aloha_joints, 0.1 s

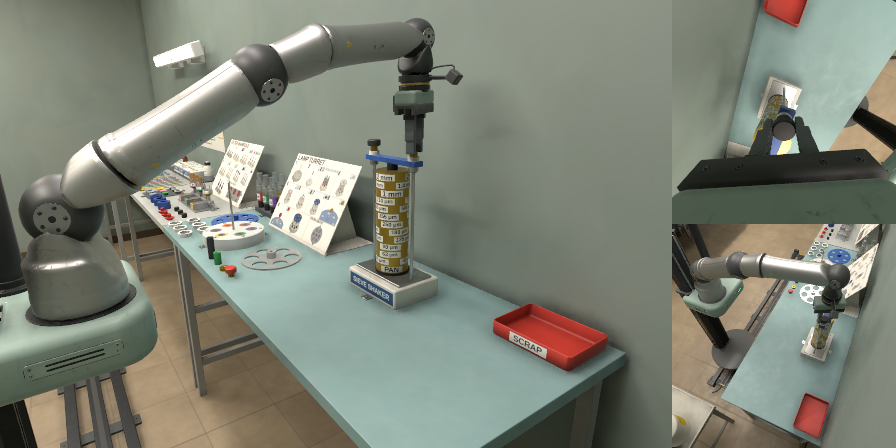R joints 18 55 40 36 -32 96 68, 715 -73 370, 1 0 -100, -90 -44 0, 30. Torso joints 579. Base. Camera 44 -810 500, 51 81 -29, 84 -54 -3
[0.315, 0.954, 0.697, 0.627, -0.560, 1.667, 1.186, 0.28, 0.579, 0.000, 0.000, 0.000]

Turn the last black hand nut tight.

[0.302, 0.944, 0.643, 0.631, -0.508, 1.660, 1.628, 0.01, 0.580, 0.000, 0.000, 0.000]
